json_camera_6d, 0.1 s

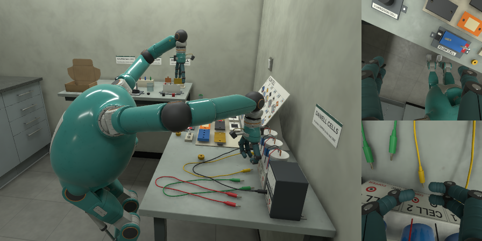R 265 151 933, 5 93 37, -21 -36 91, 21, tips 0 -20 130, 12 19 131, -12 19 131. L 0 -252 1440, -1 93 37, 22 36 -91, 126, tips 0 75 145, 12 -74 147, -12 -74 147. Base. Camera 535, 0 -93 -37
{"right": {"position": [0.265, 0.151, 0.933], "rotation": [-0.977, 0.121, -0.178, -0.210, -0.358, 0.910], "gripper": 0.021, "thumb": [0.000, -0.020, 0.130], "index": [0.012, 0.019, 0.131], "middle": [-0.012, 0.019, 0.131]}, "left": {"position": [0.000, -0.252, 1.440], "rotation": [0.976, -0.071, 0.208, 0.219, 0.361, -0.906], "gripper": 0.126, "thumb": [0.000, 0.075, 0.145], "index": [0.012, -0.074, 0.147], "middle": [-0.012, -0.074, 0.147]}, "base": [0.000, 0.000, 0.000]}

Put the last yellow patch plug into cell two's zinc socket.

{"right": {"position": [0.257, 0.166, 0.936], "rotation": [-0.971, 0.130, -0.201, -0.235, -0.356, 0.905], "gripper": 0.021, "thumb": [0.000, -0.020, 0.130], "index": [0.012, 0.018, 0.131], "middle": [-0.012, 0.019, 0.131]}, "left": {"position": [0.000, -0.252, 1.440], "rotation": [0.976, -0.071, 0.207, 0.219, 0.361, -0.906], "gripper": 0.126, "thumb": [0.000, 0.075, 0.145], "index": [0.012, -0.074, 0.147], "middle": [-0.012, -0.074, 0.147]}, "base": [0.000, 0.000, 0.000]}
